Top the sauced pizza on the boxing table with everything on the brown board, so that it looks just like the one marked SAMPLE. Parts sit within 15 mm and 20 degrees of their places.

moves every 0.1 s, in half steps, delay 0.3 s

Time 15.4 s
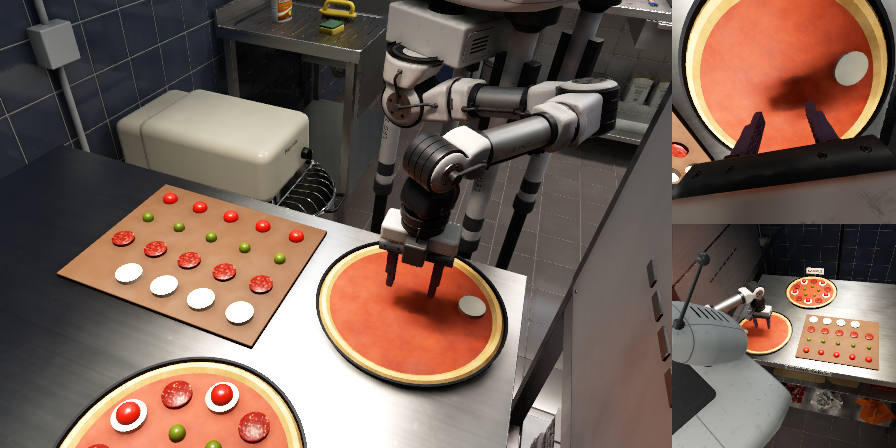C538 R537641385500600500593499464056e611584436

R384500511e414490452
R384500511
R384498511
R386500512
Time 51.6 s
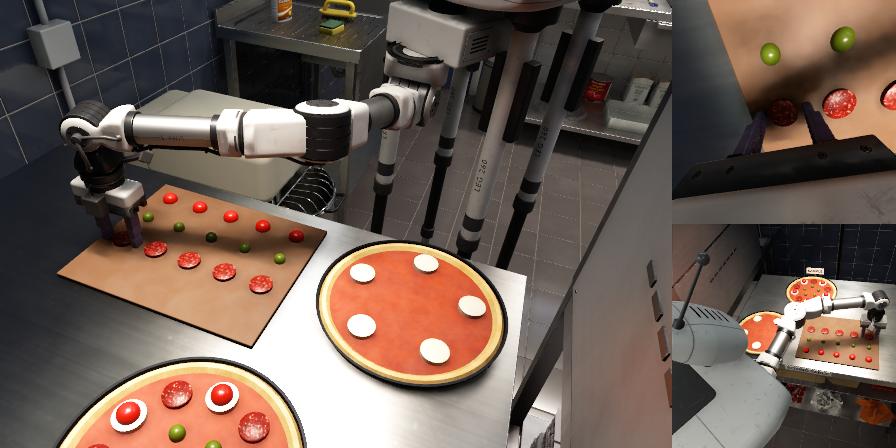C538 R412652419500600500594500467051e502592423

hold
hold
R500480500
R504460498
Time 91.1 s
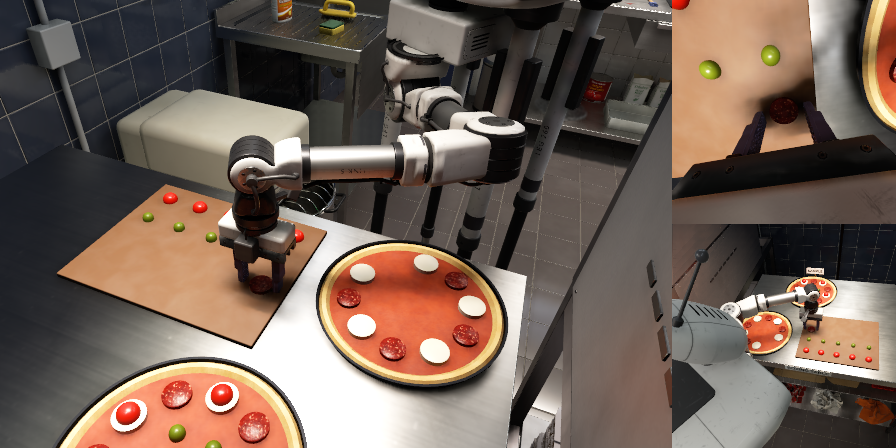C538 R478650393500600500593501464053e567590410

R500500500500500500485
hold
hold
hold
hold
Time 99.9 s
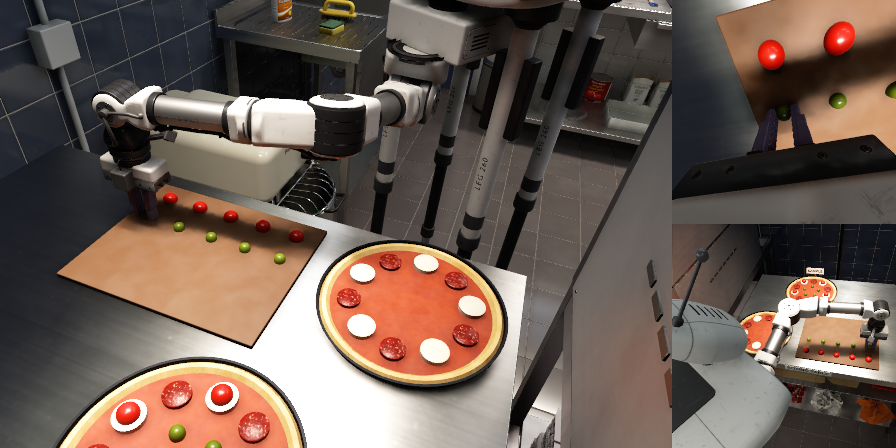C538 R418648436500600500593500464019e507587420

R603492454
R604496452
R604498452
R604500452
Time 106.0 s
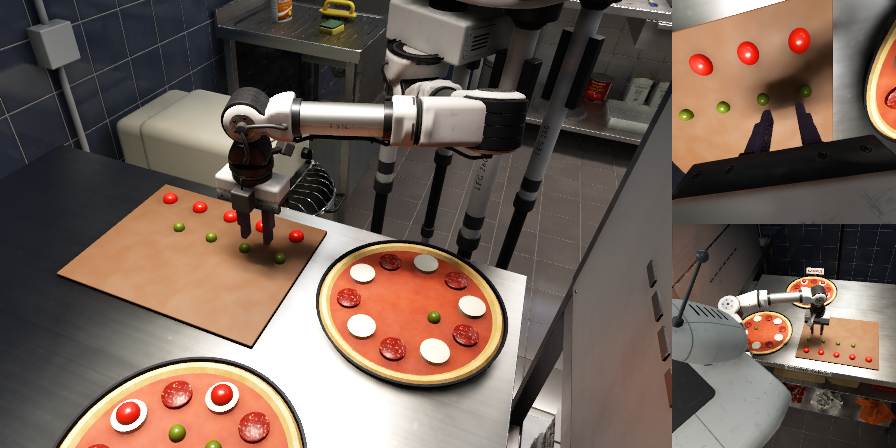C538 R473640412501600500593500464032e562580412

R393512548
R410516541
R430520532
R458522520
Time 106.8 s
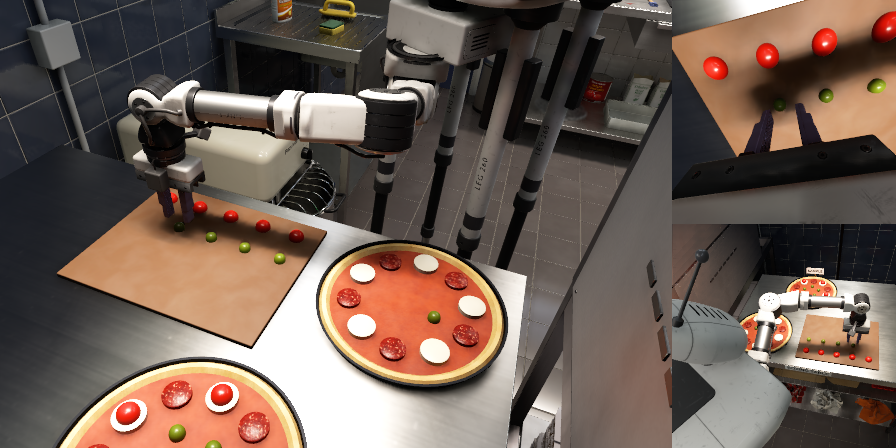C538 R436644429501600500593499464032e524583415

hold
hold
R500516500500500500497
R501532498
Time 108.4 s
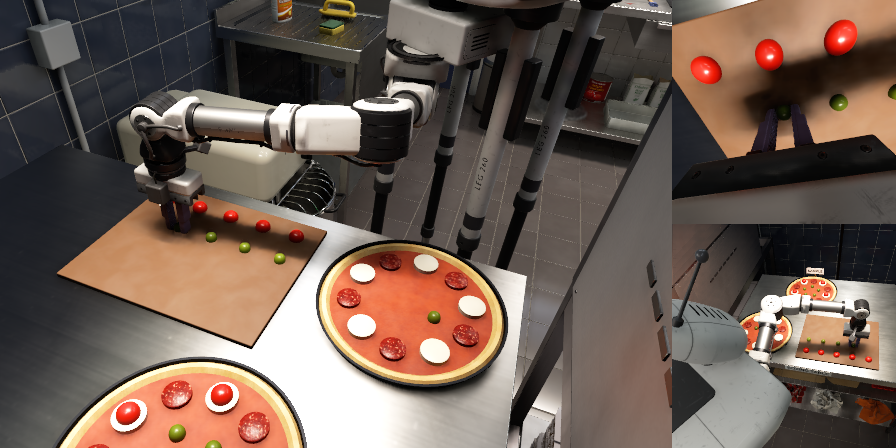C538 R435651429500600500593500464020e524586414

R502466501500500500497
R522454493500500500497
R550458483500500500497
R581472473
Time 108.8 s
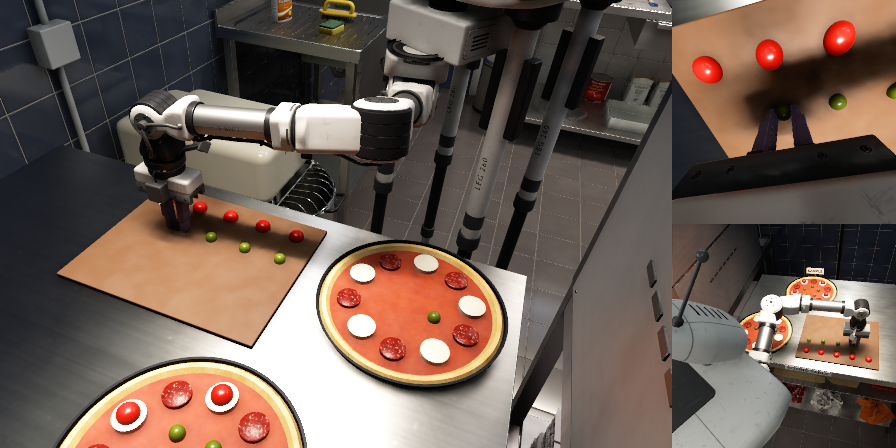C538 R435651429500600500593500464019e524585414

R597482467
R608490462
R611496461
R612498462
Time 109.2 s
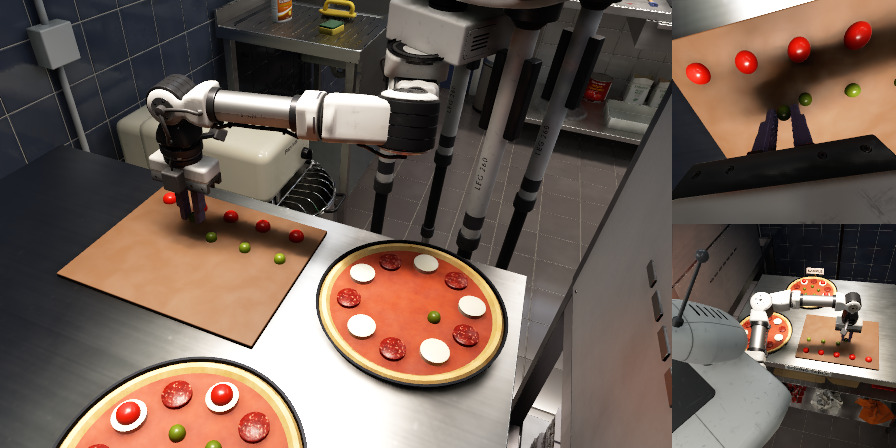C538 R446642425500600500593500464019e533581413

R611500464e609496510
R609500463e609496518
R609500463501500498497
R609502463
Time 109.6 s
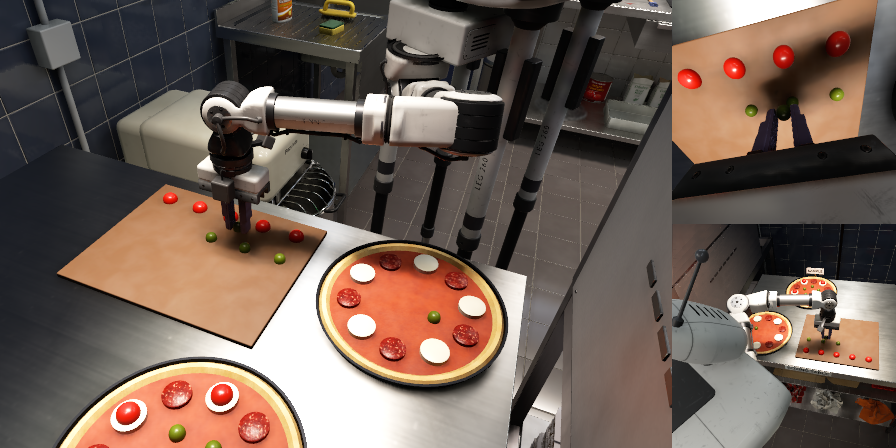C538 R469641417499600500593501464019e556580412

R611502461
R611500461
R611500464
R611500464
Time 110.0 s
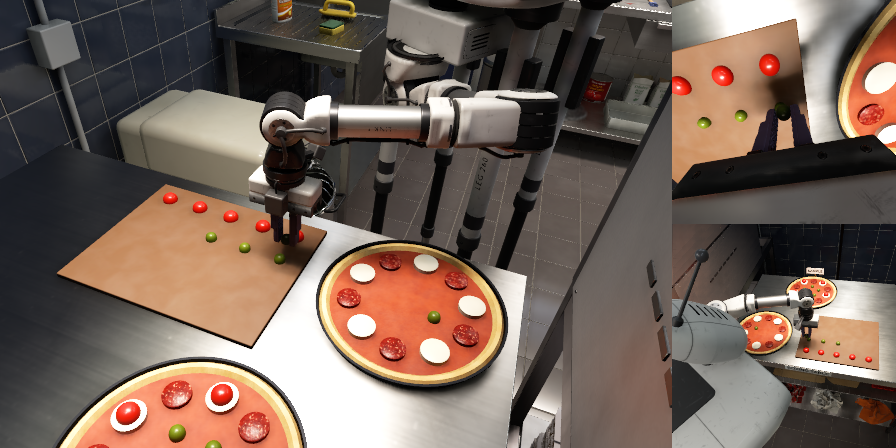C538 R491641410499600500593501464019e578581416

R609500463
R611500461
R609502463
R609506463
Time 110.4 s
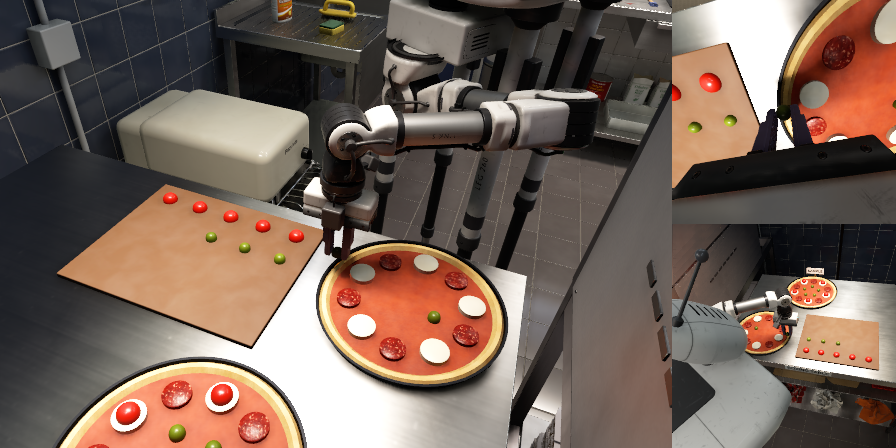C538 R513641403499600500593501464019e598583425

R609508463e556508557
R599512468499500497500e548508551
R580516474
R553518482
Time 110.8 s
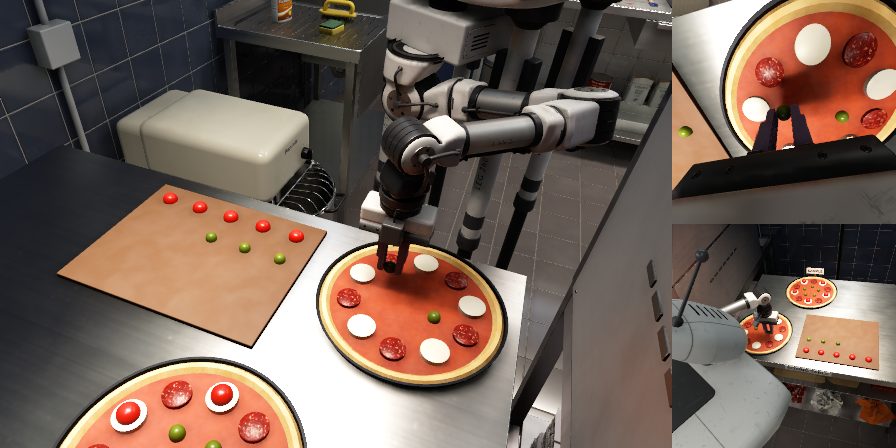C538 R535642395499600500593501464019e613587436

R528518490
R511512495
hold
hold
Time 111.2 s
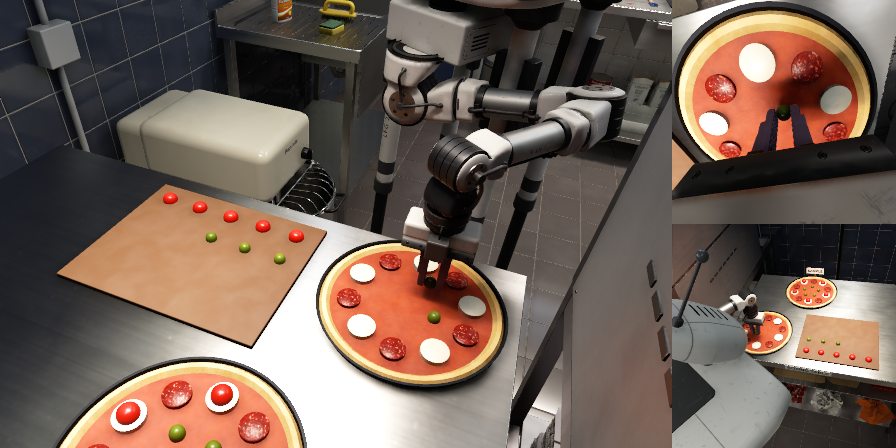C538 R550645390500600500593500464019e621590444

hold
R500514500
R500526500
R500524500
R500512500500500500509
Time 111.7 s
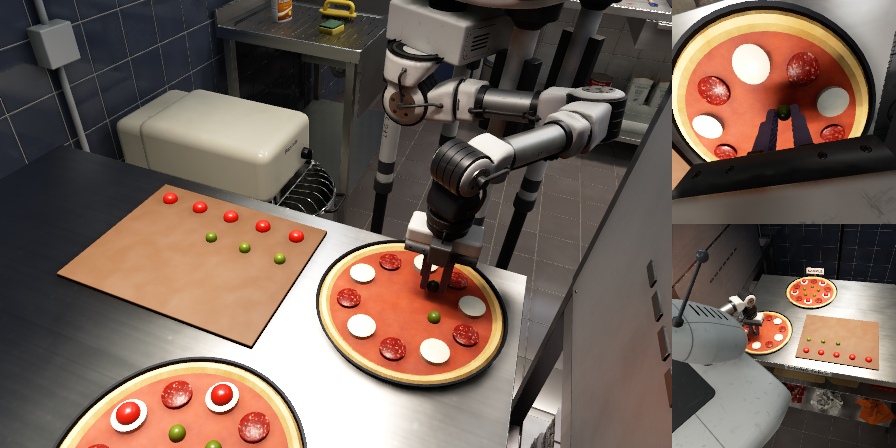C538 R550646390500600500593500464019e622590445

R500504500
hold
hold
hold
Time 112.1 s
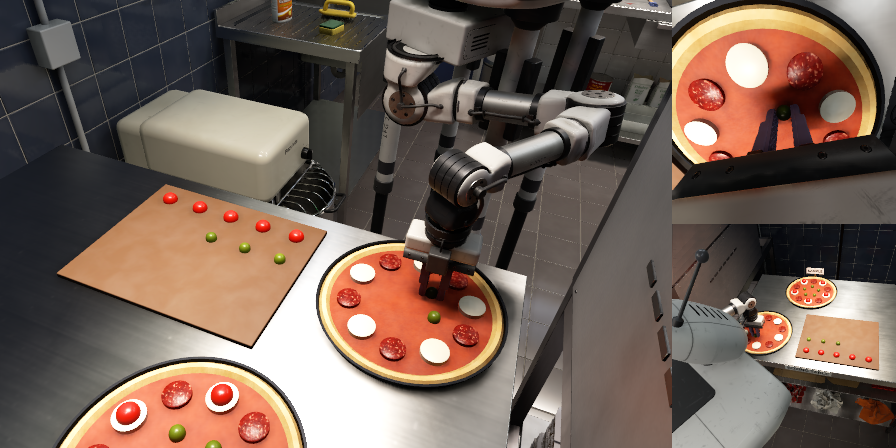C538 R550650390500600500593500464019e622592445

hold
R500480500
R494462501500500500504
R472454510
R443462520
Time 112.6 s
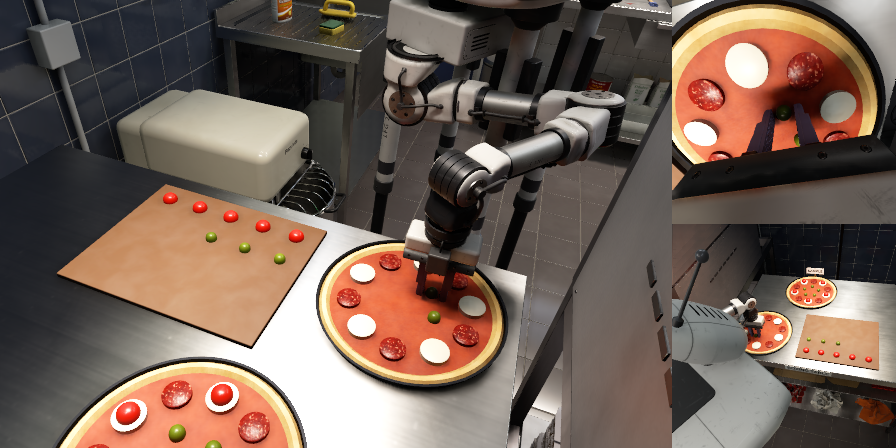C538 R550650390500600500593500464028e622592445

R416472528
R402482531
R396490533
R394496535
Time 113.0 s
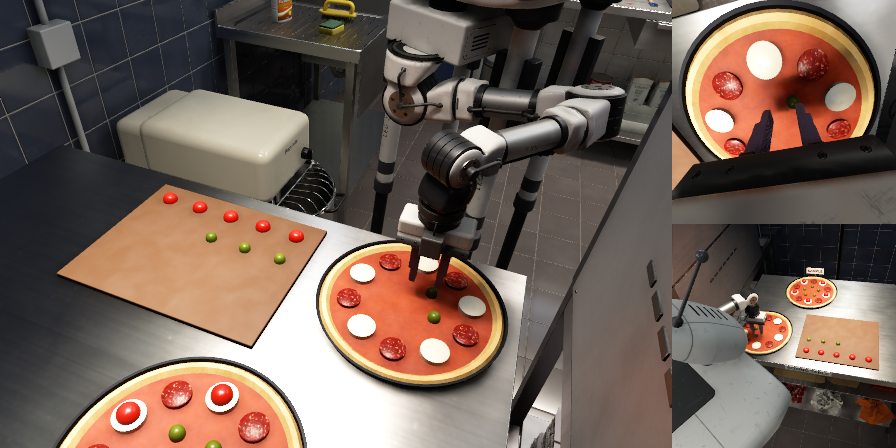C538 R545642392500600500593500464032e619588442

R394498535
R394500535
R394500535501500503500
R394500535
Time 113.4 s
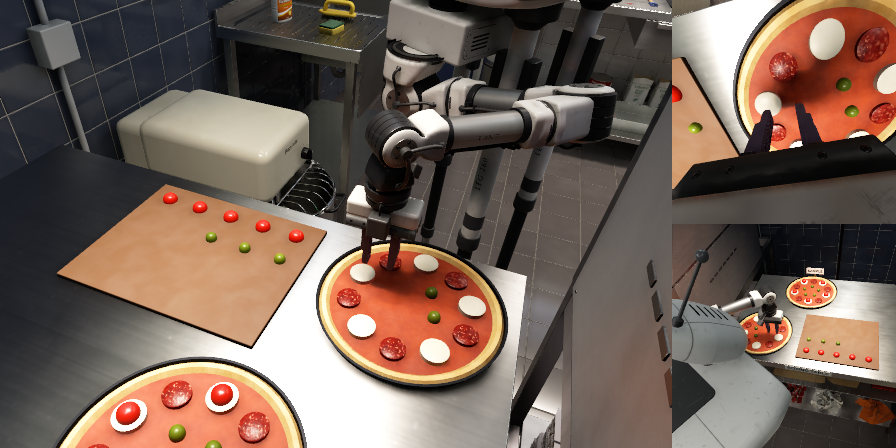C538 R528640397501600500593499464032e608584432

R396500533
R396500533
R394500535
R394500535
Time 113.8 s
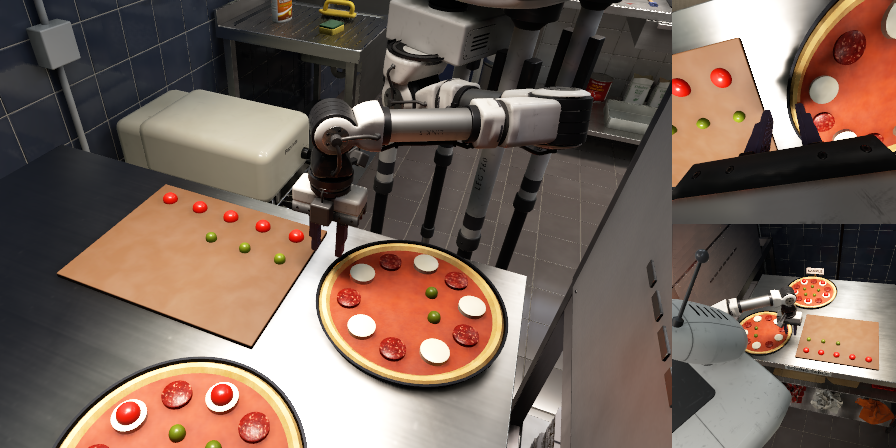C538 R506640404500600500593500464032e592582422

R394502535
R396504533e397490484
R396506533
R400510534
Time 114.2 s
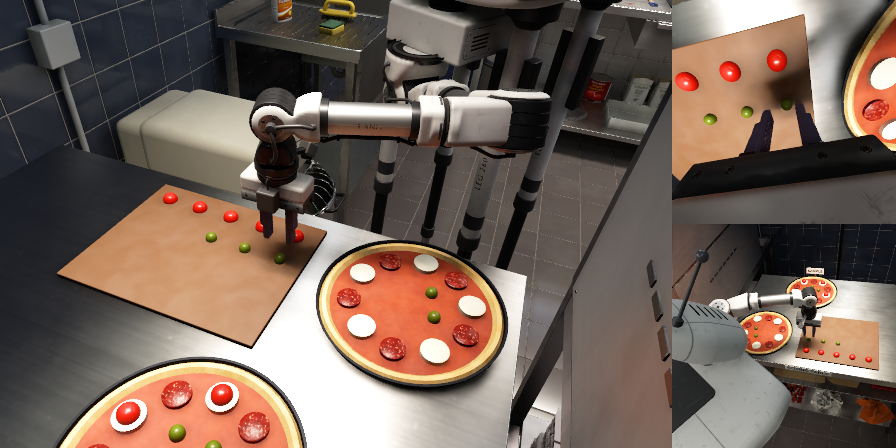C538 R482640412500600500593500464032e572580414

R412516530
R432520522
R461520512
R481518507
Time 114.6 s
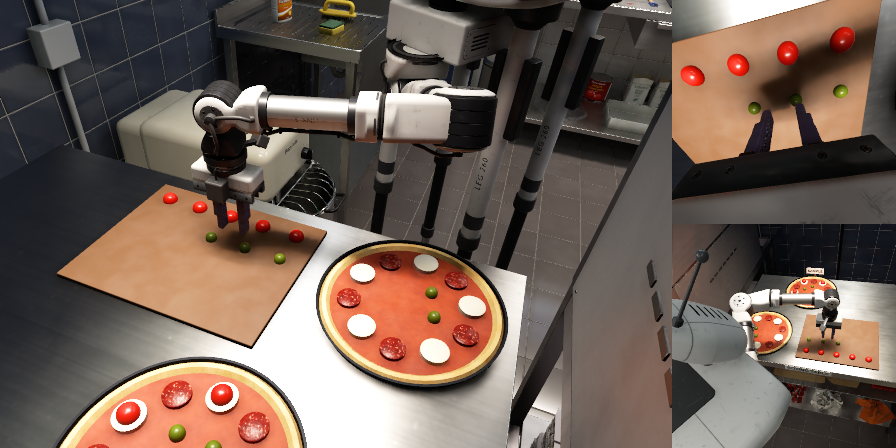C538 R461641419501600500593500464032e551579412

hold
hold
hold
R500500500
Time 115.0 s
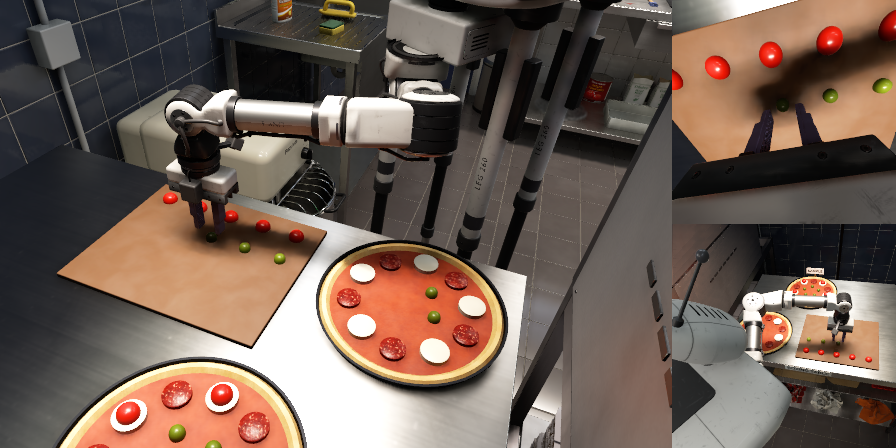C538 R452645422500600500593500464032e541581411

hold
R500510500500500500497
R501526498
R501532498
R501524498
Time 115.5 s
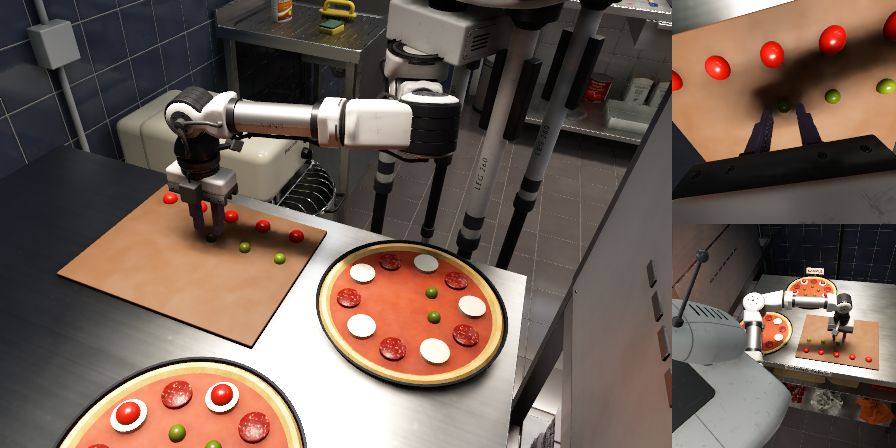C538 R452646422500600500593500464032e541581411

R500510500500500500497
R500504500500500500497
R500502500500500500497
R500502500500500500497
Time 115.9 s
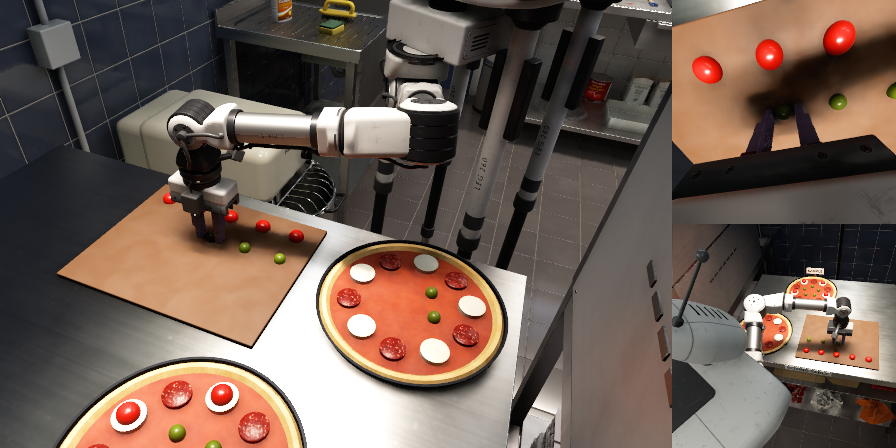C538 R452651422500600500593500464027e541584411

R500500500500500500497
R500500500500500500497
R500500500500500500497
R500496500500500500497
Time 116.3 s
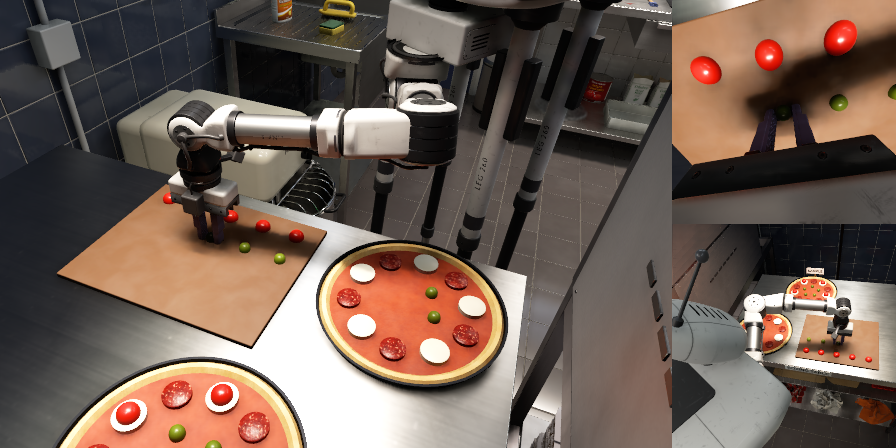C538 R452651422500600500593500464021e541584411

R500478500500500500497
R505460496500500500497
R527456485500500500497
R554464469500500500497
R579476454
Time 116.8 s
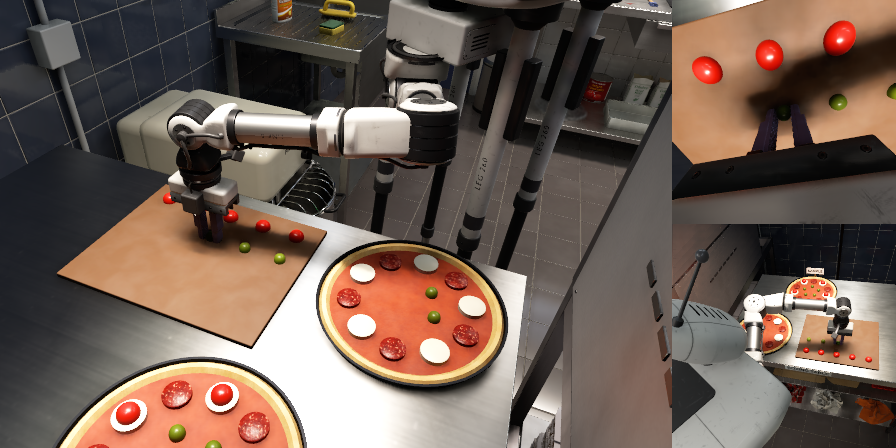C538 R452650422500600500593500464019e541583411

R593484447500500500497
R600492442
R600496442
R600500442
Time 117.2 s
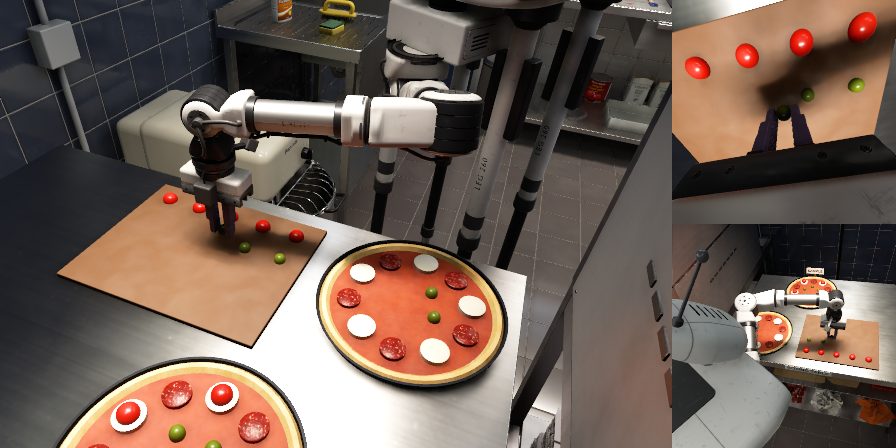C538 R461642417500600500593500464019e551580411

R601500443
R601500443
R601500443
R600500442e575504531
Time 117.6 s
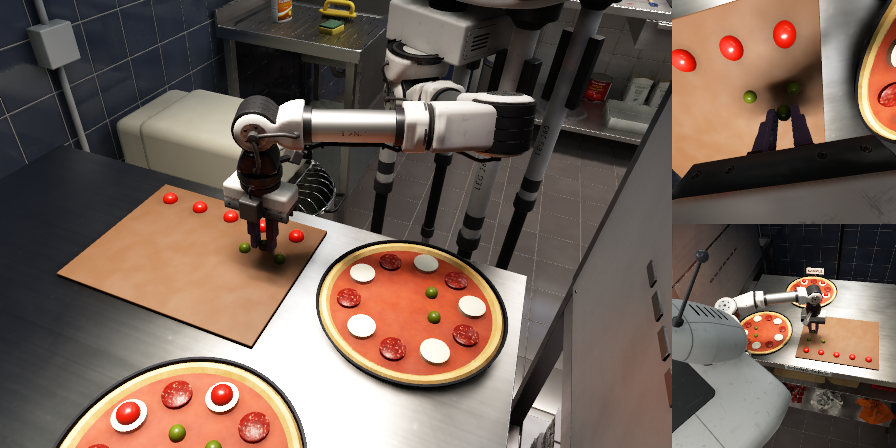C538 R481641405499600500593501464019e571581414

R600500442
R600502442
R600504442
R601506443
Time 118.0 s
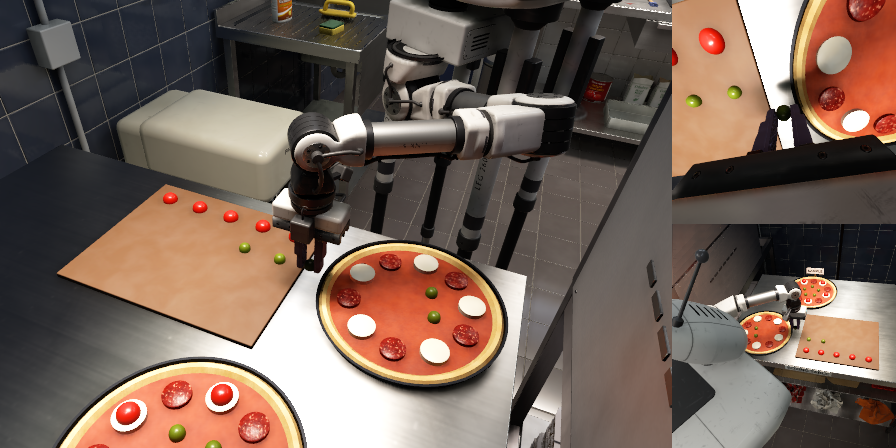C538 R502641393499600500593501464019e588583419

R597510445
R583514452
R564518461
R540518476
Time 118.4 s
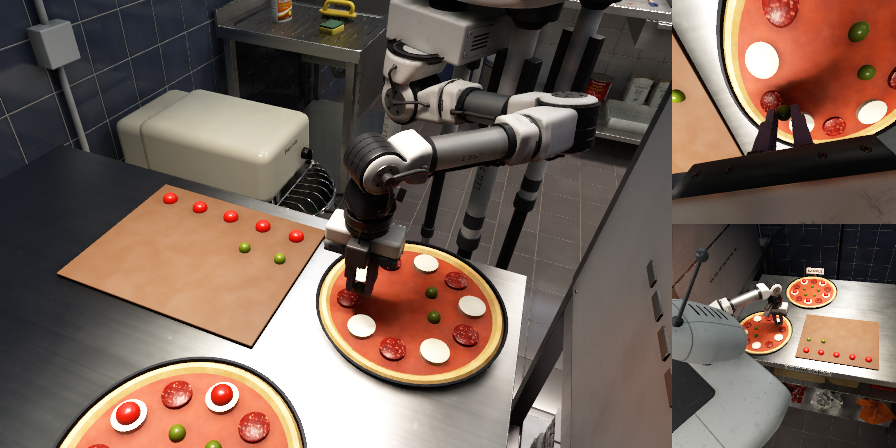C538 R522642382499600500593501464019e601586426

R521516487
R508510496
hold
hold
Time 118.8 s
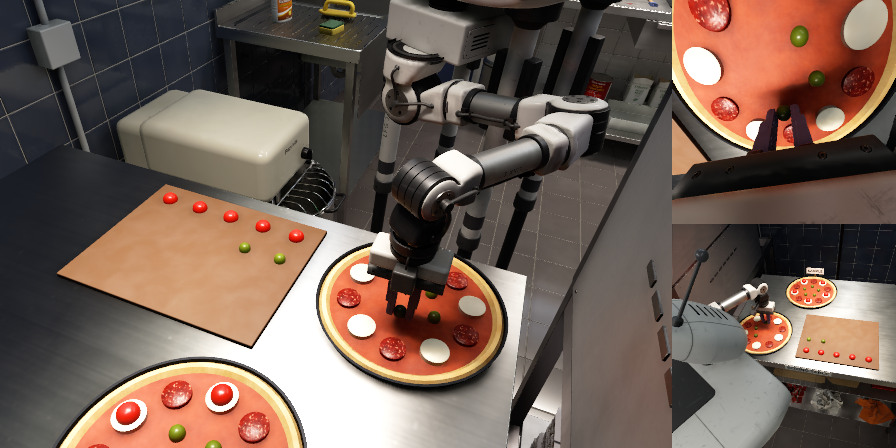C538 R535645374499600500593501464019e607589429

hold
R498514499
R498526499
R500526500
R500514500500500500509
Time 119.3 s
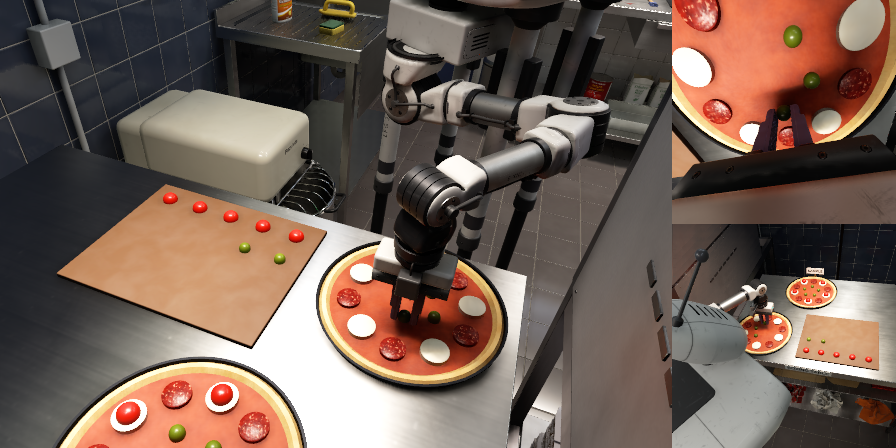C538 R536646373499600500593501464019e607589430

hold
hold
hold
hold
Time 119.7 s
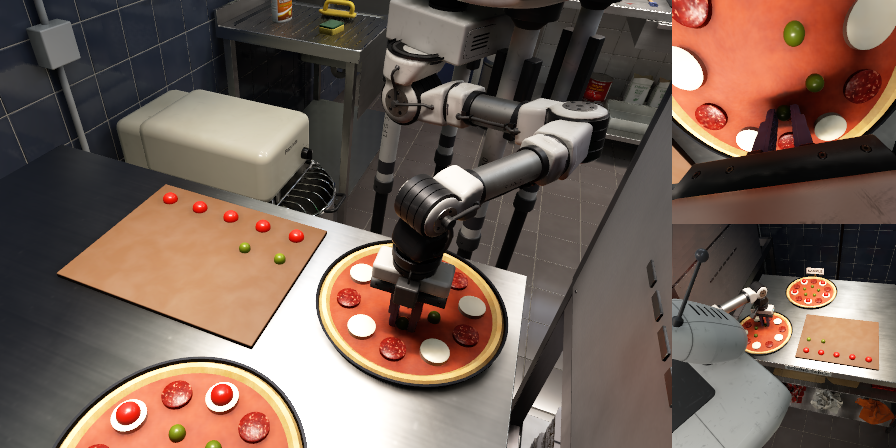C538 R536650373499600500593501464019e607591429

hold
R499482502
R495462504500500500504
R476452515
R451458530
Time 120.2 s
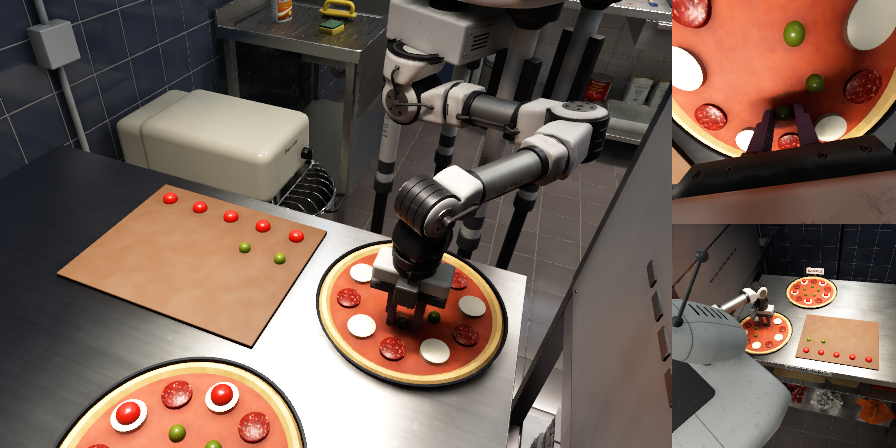C538 R536650373500600500593500464028e607591429

R428472543
R415482554
R409490557
R408494558
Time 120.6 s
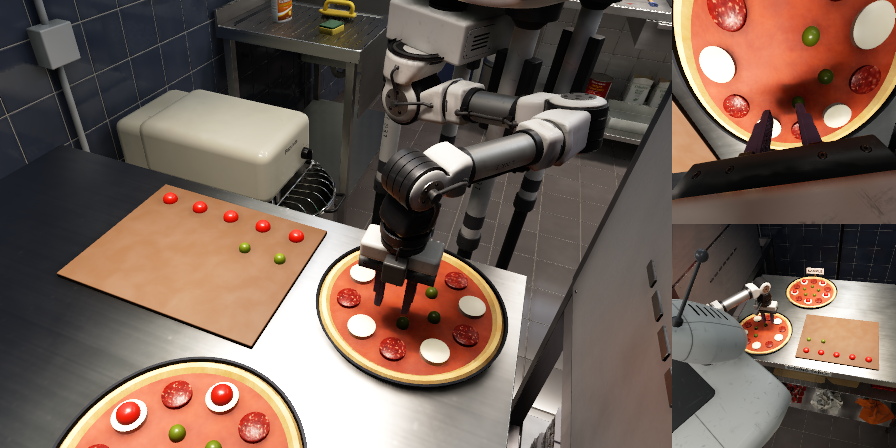C538 R530642377500600500593500464032e605587429

R408498558e446482473
R408500558
R407500556
R406500557
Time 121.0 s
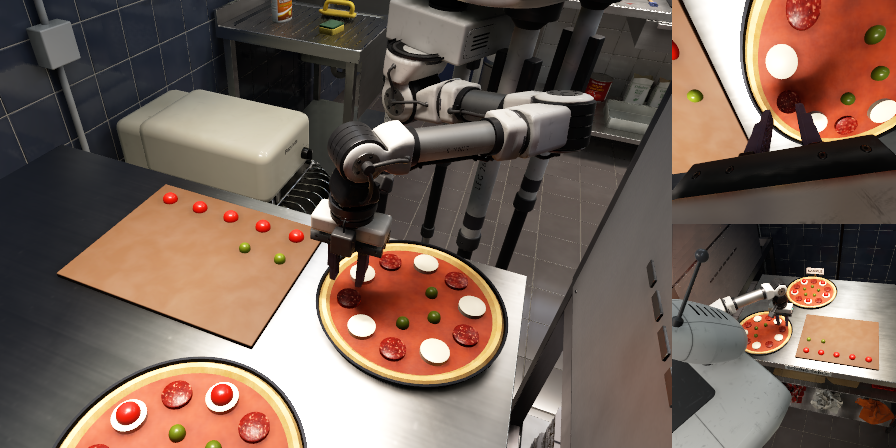C538 R512640389500600500593500464032e596584423

R408502558
R409504557
R409508557
R410512555
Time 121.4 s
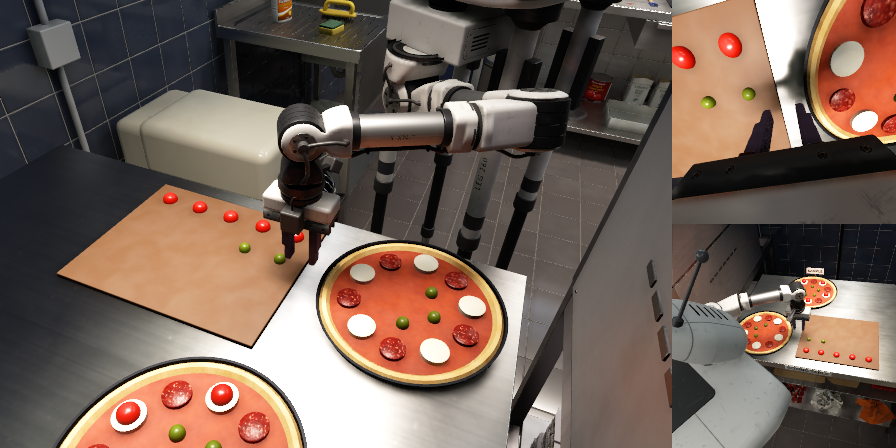C538 R495640399500600500593500464032e583581418

R424516548
R442520536
R464520521
R482518512
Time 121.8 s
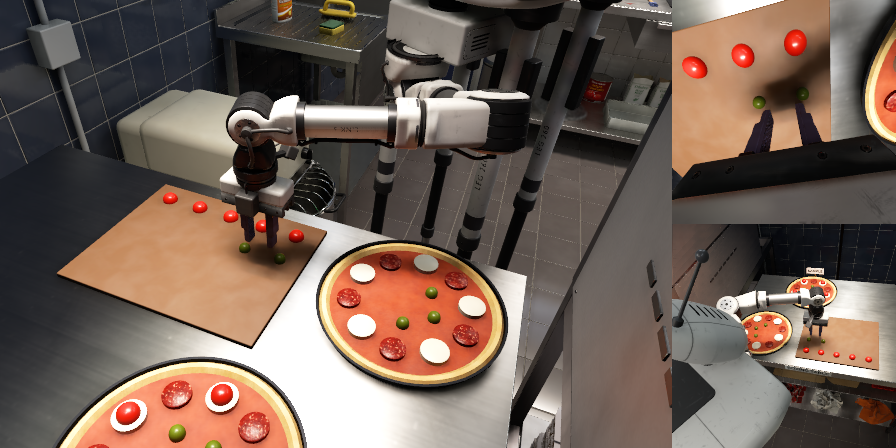C538 R475642412500600500593500464032e567580413

R495510504
hold
hold
hold
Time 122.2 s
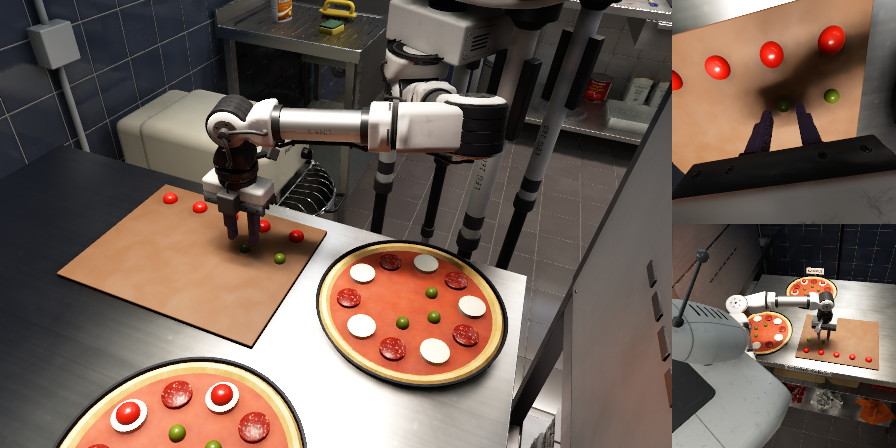C538 R468645416500600500593500464032e558581411

hold
R501518498500500500497
R501532498
R501532498
R500516500500500500497
R500506500500500500497
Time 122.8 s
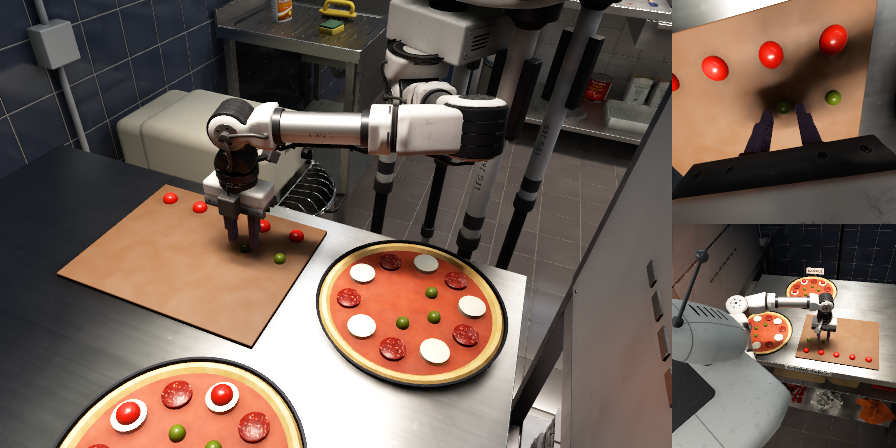C538 R469648416500600500593500464032e558582411

R500502500500500500497
R500502500500500500497
R500500500500500500497
R500500500500500500497
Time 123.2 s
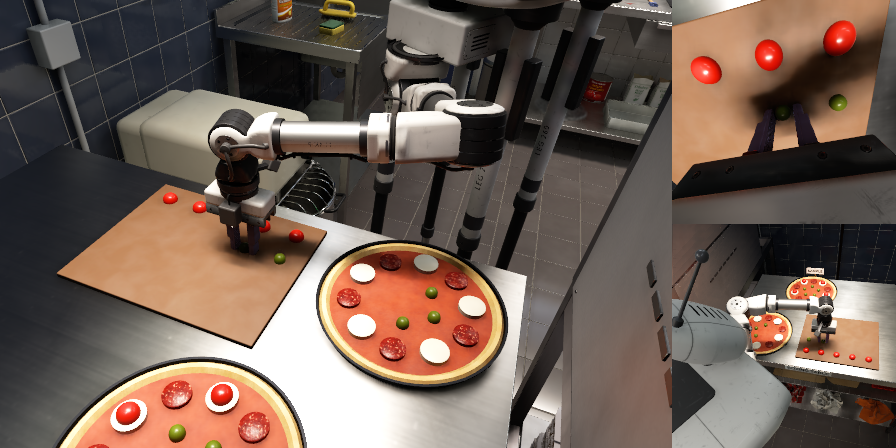C538 R469651416500600500593500464024e558584411

R500500500500500500497
R500500500500500500497
R500488500
R500470500500500500497
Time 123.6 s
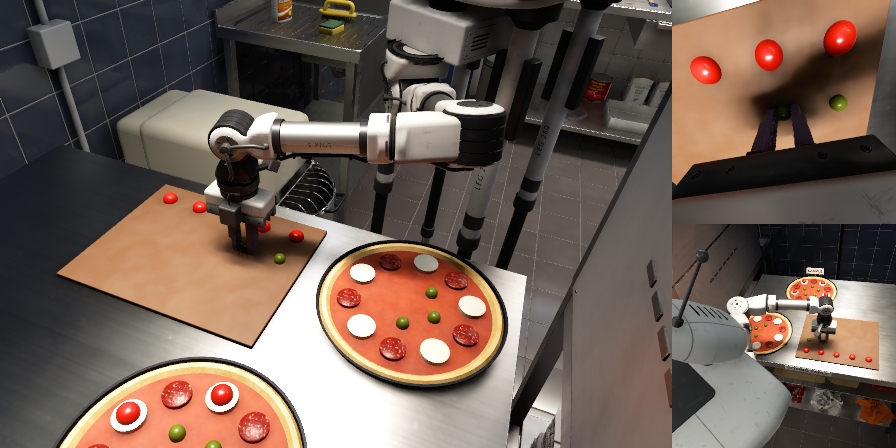C538 R469651416500600500593500464020e558584410

R515458496500500500497
R542458487500500500497
R572468479
R594480472500500500497
R605490469e604496529
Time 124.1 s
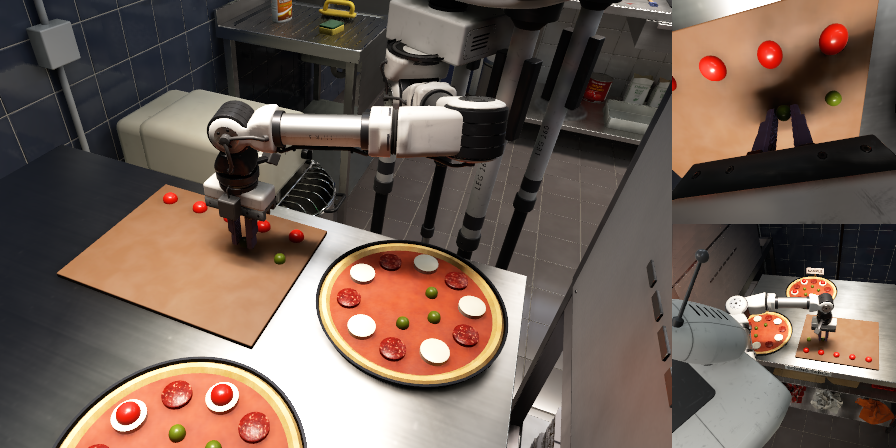C538 R469646415500600500593500464019e559582411

R609494467e604498536
R609496467e599502540
R609500467
R609502467
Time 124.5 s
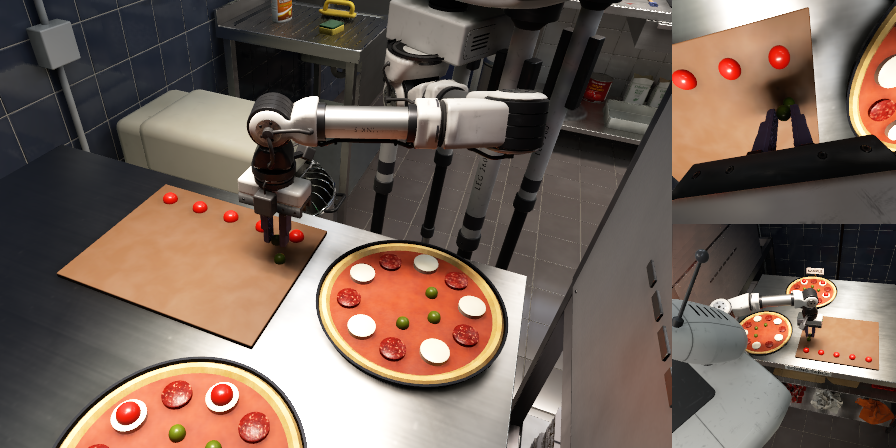C538 R484642411500600500593500464019e577580415

R609502467
R608504469
R608508469
R599512470
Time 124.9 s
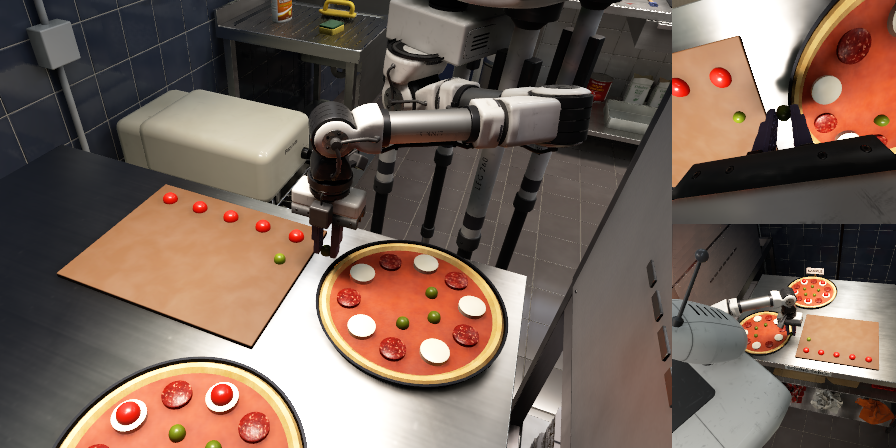C538 R508641404499600500593501464019e596582424

R583516476
R557518483
R533518491
R513514495
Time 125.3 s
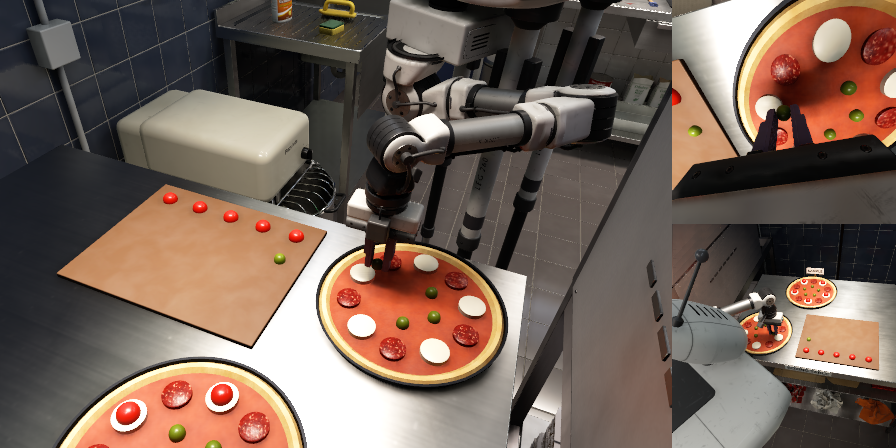C538 R530642397499600500593501464019e612586435

hold
hold
hold
R500514500
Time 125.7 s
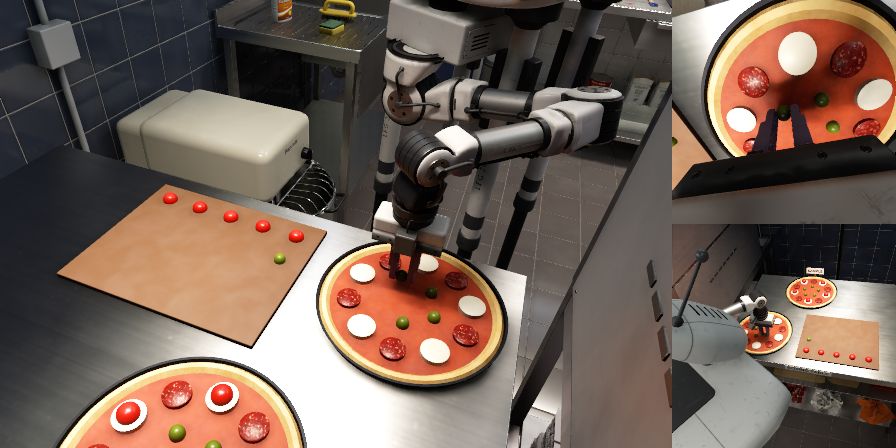C538 R538646395499600500593501464019e617588439

R500526500
R500524500
R500512500500500500509
R500504500
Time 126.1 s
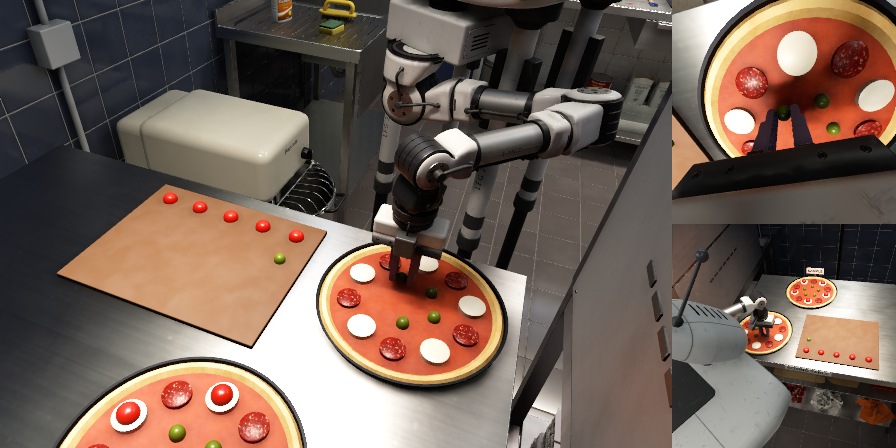C538 R538648395500600500593501464019e617589439

R500502500
hold
hold
hold
